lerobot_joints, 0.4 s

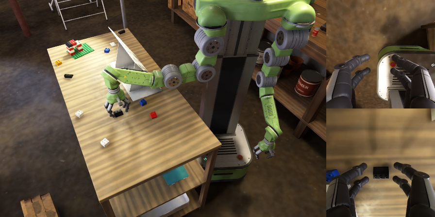R joints 78 3 71 37 122 146 107, 178 -667 849, 0 0 -100, 44 -90 0, 61, tips 19 -38 146, 18 38 147, -18 38 147, -18 -38 146. L joints 3 -22 4 79 160 72 -113, 249 206 442, 0 0 -100, 0 -100 0, 49, tips 18 33 146, 18 -33 146, -18 -33 146, -18 33 146. Torso joints 614. Base. Camera 1128 -454 1865, -68 2 -73, 5 100 -2
{"right_j1.pos": 78.2, "right_j2.pos": 3.5, "right_j3.pos": 71.3, "right_j4.pos": 36.8, "right_j5.pos": 121.5, "right_j6.pos": 145.8, "right_j7.pos": 107.0, "right_grip.pos": 48, "right_thumb_x.pos": 18.8, "right_thumb_y.pos": -38.2, "right_thumb_z.pos": 146.5, "right_index_x.pos": 18.4, "right_index_y.pos": 38.3, "right_index_z.pos": 146.9, "right_middle_x.pos": -18.4, "right_middle_y.pos": 37.6, "right_middle_z.pos": 146.7, "right_ring_x.pos": -18.4, "right_ring_y.pos": -37.6, "right_ring_z.pos": 146.4, "left_j1.pos": 3.0, "left_j2.pos": -21.8, "left_j3.pos": 3.7, "left_j4.pos": 79.1, "left_j5.pos": 160.1, "left_j6.pos": 71.9, "left_j7.pos": -112.9, "left_grip.pos": 39, "left_thumb_x.pos": 18.4, "left_thumb_y.pos": 32.6, "left_thumb_z.pos": 146.4, "left_index_x.pos": 18.4, "left_index_y.pos": -32.6, "left_index_z.pos": 146.3, "left_middle_x.pos": -18.4, "left_middle_y.pos": -32.6, "left_middle_z.pos": 146.3, "left_ring_x.pos": -18.4, "left_ring_y.pos": 32.6, "left_ring_z.pos": 146.3, "t1.pos": 613.8, "forward.pos": 0.0, "left.pos": 0.0, "turn_left.pos": 0.0}

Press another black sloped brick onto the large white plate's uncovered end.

{"right_j1.pos": 78.3, "right_j2.pos": 3.7, "right_j3.pos": 70.4, "right_j4.pos": 37.2, "right_j5.pos": 122.0, "right_j6.pos": 145.3, "right_j7.pos": 107.3, "right_grip.pos": 48, "right_thumb_x.pos": 18.8, "right_thumb_y.pos": -38.2, "right_thumb_z.pos": 146.4, "right_index_x.pos": 18.4, "right_index_y.pos": 38.5, "right_index_z.pos": 146.8, "right_middle_x.pos": -18.4, "right_middle_y.pos": 37.3, "right_middle_z.pos": 146.7, "right_ring_x.pos": -18.4, "right_ring_y.pos": -36.8, "right_ring_z.pos": 146.5, "left_j1.pos": 3.0, "left_j2.pos": -21.8, "left_j3.pos": 3.7, "left_j4.pos": 79.2, "left_j5.pos": 160.1, "left_j6.pos": 71.9, "left_j7.pos": -112.9, "left_grip.pos": 39, "left_thumb_x.pos": 18.4, "left_thumb_y.pos": 32.9, "left_thumb_z.pos": 146.5, "left_index_x.pos": 18.4, "left_index_y.pos": -33.3, "left_index_z.pos": 146.1, "left_middle_x.pos": -18.4, "left_middle_y.pos": -33.3, "left_middle_z.pos": 146.1, "left_ring_x.pos": -18.4, "left_ring_y.pos": 33.3, "left_ring_z.pos": 146.1, "t1.pos": 613.7, "forward.pos": -0.1, "left.pos": 0.0, "turn_left.pos": 0.0}
